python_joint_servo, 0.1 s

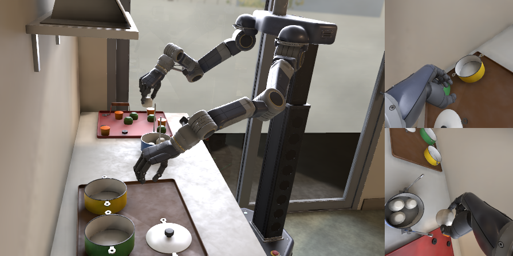R joints 13 55 -54 83 28 -77 1, 596 -22 221, 19 -21 -96, 76 65 1, 25, tips 15 19 124, 15 73 125, 6 45 63, -10 42 56, -22 42 51. L joints 45 67 -51 25 80 -47 -44, 686 495 144, 17 -6 -98, -98 8 -18, 24, tips 15 -27 124, 21 -66 125, 4 -66 125, -13 -67 121, -28 -69 109. Torso joints 673. Base. Camera 891 1442 706, -31 -88 -37, -95 30 9
right.servo_j([0.220, 0.963, -0.946, 1.440, 0.495, -1.351, 0.011])
right.gripper.move(0.025)
right.move_thumb(0.015, 0.019, 0.124)
right.move_index(0.015, 0.073, 0.125)
right.move_middle(0.006, 0.045, 0.063)
right.move_ring(-0.010, 0.042, 0.056)
right.move_little(-0.022, 0.042, 0.051)
left.servo_j([0.789, 1.177, -0.896, 0.440, 1.394, -0.822, -0.775])
left.gripper.move(0.024)
left.move_thumb(0.015, -0.027, 0.124)
left.move_index(0.021, -0.066, 0.125)
left.move_middle(0.004, -0.066, 0.125)
left.move_ring(-0.013, -0.067, 0.121)
left.move_little(-0.028, -0.069, 0.109)
torso.move(0.673)
base.move(0.000, 0.000, 0.000)

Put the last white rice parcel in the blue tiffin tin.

right.servo_j([0.180, 0.887, -0.986, 1.421, 0.415, -1.286, 0.064])
right.gripper.move(0.010)
right.move_thumb(0.016, 0.034, 0.122)
right.move_index(0.017, 0.059, 0.122)
right.move_middle(0.006, 0.044, 0.063)
left.servo_j([0.789, 1.177, -0.897, 0.443, 1.392, -0.822, -0.773])
left.gripper.move(0.025)
left.move_index(0.021, -0.067, 0.126)
left.move_little(-0.028, -0.070, 0.109)
